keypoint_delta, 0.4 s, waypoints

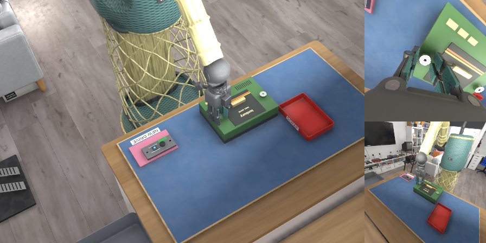R 11 1328 1056, 0 100 0, 71 0 70, 35. Camera 1429, -7 79 61, 100 9 0

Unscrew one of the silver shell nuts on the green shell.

R501500501514499514485499486
